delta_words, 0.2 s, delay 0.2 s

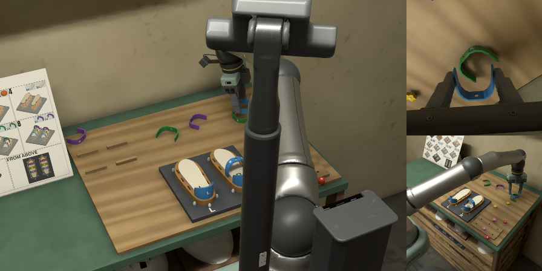R 104 1076 1573, 20 98 -7, 31 0 95, 55. Base. Camera 1141, 0 61 80, 100 1 0

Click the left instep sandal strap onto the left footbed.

R left 14 near 18 cw 36 close 10 B500500500
